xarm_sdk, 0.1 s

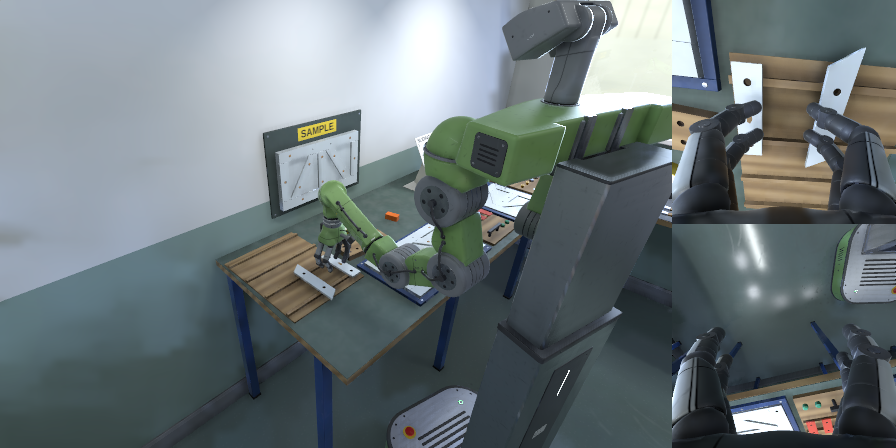R 150 -601 129, 0 0 -100, 0 100 0, 126, tips 18 -74 147, 18 74 147, -18 74 147, -18 -74 147. L 467 272 70, 0 -1 -100, -35 94 0, 50, tips 18 32 146, 18 -33 146, -18 -33 146, -18 33 147. Base. Camera -414 728 809, 76 -40 -51, -47 -88 0
right.set_servo_cartesian([149.7, -601.4, 128.8, 179.9, -0.1, 180.0])
right.set_gripper_position(850)
right.move_thumb(18.4, -73.8, 146.7)
right.move_index(18.4, 73.7, 146.7)
right.move_middle(-18.4, 73.7, 146.7)
right.move_ring(-18.4, -73.7, 146.7)
left.set_servo_cartesian([467.4, 272.3, 70.0, -179.7, -0.2, -159.8])
left.set_gripper_position(334)
left.move_thumb(18.0, 32.5, 146.2)
left.move_index(18.4, -33.1, 146.5)
left.move_middle(-18.4, -32.7, 146.3)
left.move_ring(-18.4, 32.7, 146.7)
base.move(0.0, 0.0, 0.0)

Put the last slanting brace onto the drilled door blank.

right.set_servo_cartesian([149.7, -601.3, 128.9, 179.9, 0.0, 180.0])
right.move_index(18.4, 73.6, 146.7)
left.set_servo_cartesian([466.5, 323.7, 61.6, -179.8, -0.3, -162.8])
left.set_gripper_position(335)
left.move_thumb(18.0, 32.8, 146.2)
left.move_index(18.4, -32.8, 146.4)
left.move_middle(-18.4, -32.8, 146.2)
left.move_ring(-18.4, 32.9, 146.3)
base.move(-0.1, 0.0, 0.0)
